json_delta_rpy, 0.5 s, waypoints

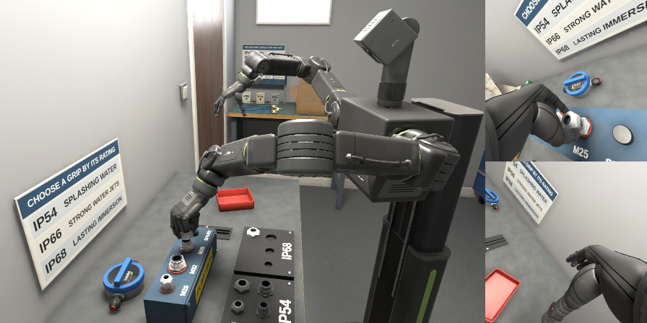R 447 -352 315, 0 0 -100, 100 0 0, 81, tips 13 -10 103, 18 89 104, 3 90 105, -11 90 102, -24 88 86. L 593 93 117, 0 1 -100, -88 -47 0, 15, tips 13 -19 104, 12 -57 106, 6 -37 53, -9 -35 47, -18 -35 43. Base. Camera 522 782 590, -10 -92 -38, -99 10 1

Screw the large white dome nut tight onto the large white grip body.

{"right": {"position": {"x": -0.1, "y": 0.5, "z": 0.1}}, "left": {"position": {"x": 0.0, "y": 0.0, "z": -14.0}, "rotation": {"roll": 0.1, "pitch": 0.0, "yaw": -0.1}, "grip": 0.01, "thumb": {"thumb_x": 0.7, "thumb_y": -11.4, "thumb_z": -2.4}, "index": {"index_x": 2.0, "index_y": 12.9, "index_z": -3.3}, "middle": {"middle_x": 0.0, "middle_y": 0.0, "middle_z": -0.1}, "ring": {"ring_x": 0.7, "ring_y": 0.7, "ring_z": 0.8}, "little": {"little_x": 0.7, "little_y": 0.9, "little_z": 0.6}}, "base": {"forward": -0.1, "left": -0.1, "turn_left": 0.0}}
